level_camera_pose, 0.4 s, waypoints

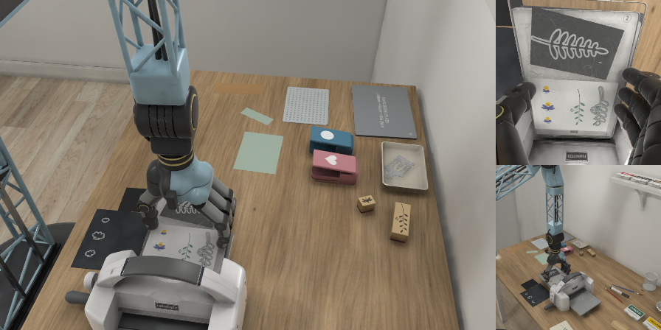R -126 716 566, 1 100 0, 99 -1 -12, 119, tips 0 -74 177, 30 69 178, 0 69 178, -30 69 179. Camera 1557, -1 70 71, 100 1 0
R469679391501600500599499488119t500500500i500500500m500500500r500500500

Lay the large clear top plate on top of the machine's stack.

R469679391501600500599499488122t500498500i500505500m500504500r500504500
